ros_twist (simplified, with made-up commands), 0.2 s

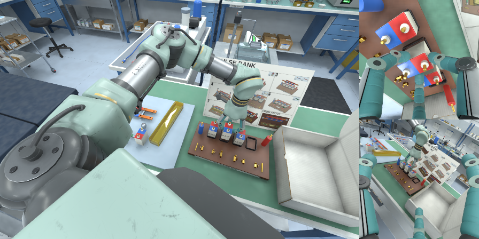R 279 -277 332, 52 84 -12, 84 -53 -11, 142, tips 0 -82 147, 71 41 147, -71 41 147. L 527 123 90, -3 0 -100, 94 33 -3, 36, tips 0 26 145, 23 -13 147, -24 -13 146. Base. Head 39 51. Camera 84 46 631, 49 39 -78, 62 -78 0

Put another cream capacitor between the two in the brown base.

right_twist: {linear: {x: 0.000, y: 0.000, z: 0.000}, angular: {x: 0.00, y: 0.00, z: 0.00}}
right_gripper: {position: 0.142}
right_thumb: {thumb_x: 0.000, thumb_y: 0.000, thumb_z: 0.000}
right_index: {index_x: 0.000, index_y: 0.000, index_z: 0.000}
right_middle: {middle_x: 0.000, middle_y: 0.000, middle_z: 0.000}
left_twist: {linear: {x: -0.002, y: 0.002, z: -0.024}, angular: {x: 0.00, y: 0.00, z: 0.00}}
left_gripper: {position: 0.022}
left_thumb: {thumb_x: 0.000, thumb_y: 0.000, thumb_z: 0.000}
left_index: {index_x: -0.005, index_y: -0.002, index_z: -0.007}
left_middle: {middle_x: 0.000, middle_y: 0.000, middle_z: 0.000}
cmd_vel: {linear: {x: 0.000, y: 0.000}, angular: {z: 0.00}}
head: {pan: 0.00, tilt: 0.00}
